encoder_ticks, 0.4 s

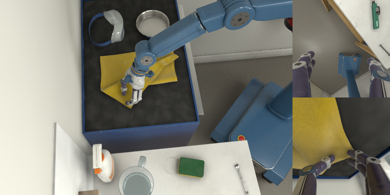R joints 103 40 41 10 -38 -118, 677 -613 81, 43 -6 -90, 31 95 9, 30, tips 0 -24 146, 12 22 147, -12 23 147. L joints 128 0 67 0 -60 90, 661 225 209, 0 0 -100, 0 -100 0, 126, tips 0 75 145, 12 -74 147, -12 -74 147. Torso joints 845. Camera 988 -267 1125, -31 -25 -92, -63 78 0
3225,2503,2510,2159,1619,706,30,0,-24,146,12,22,147,-12,23,147,3506,2047,2811,2048,1368,3073,126,0,75,145,12,-74,147,-12,-74,147,845

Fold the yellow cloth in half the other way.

3219,2505,2504,2165,1617,701,19,0,-18,146,12,16,147,-12,17,147,3505,2047,2809,2048,1366,3074,126,0,75,145,12,-74,147,-12,-74,147,845
